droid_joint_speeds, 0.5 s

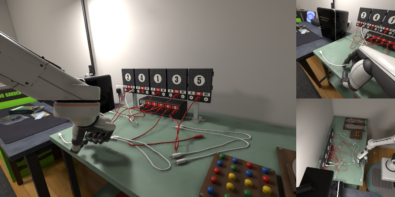R joints 18 -7 140 -103 -57 120, 442 69 801, -16 43 -89, 93 38 1, 7, tips 24 48 155, 30 92 178, 9 62 105, -14 58 94, -30 56 85. Torso joints 328. Base. Camera 224 -402 1097, 77 58 -28, 59 -81 -6

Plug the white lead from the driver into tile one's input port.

[0.00, 0.00, 0.00, 0.00, 0.00, 0.00, 1.00, 0.014, 0.037, 0.011, 0.000, -0.027, -0.003, 0.000, 0.000, 0.000, 0.000, 0.000, 0.000, 0.000, 0.000, 0.000, 0.000, 0.000, 0.000, 0.000]
